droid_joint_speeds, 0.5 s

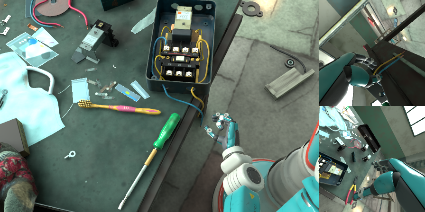R joints 117 44 -66 93 -100 104 -134, 376 -152 354, 0 0 -100, 100 0 0, 63, tips 10 -8 81, 14 69 82, 3 70 83, -8 70 80, -19 69 68. L joints 23 53 -85 110 -94 -27 50, 263 53 -23, 93 -18 -31, 19 98 0, 18, tips 9 -17 82, 15 -44 82, 4 -45 83, -6 -26 44, -14 -26 39. Torso joints 358. Camera 183 343 719, 25 -33 -91, -87 -49 -6

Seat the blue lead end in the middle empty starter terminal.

[0.00, 0.00, 0.00, 0.00, 0.00, 0.00, 0.00, 0.00, 0.000, 0.000, 0.000, 0.000, 0.000, 0.000, 0.000, 0.000, 0.000, 0.000, 0.000, 0.000, 0.000, 0.000, 0.000, 0.05, -0.05, 0.01, -0.06, -0.01, 0.05, 0.04, 0.73, 0.000, 0.000, 0.000, 0.000, 0.000, 0.000, 0.000, 0.000, 0.000, 0.000, 0.000, 0.000, 0.000, 0.000, 0.000, 0.000]
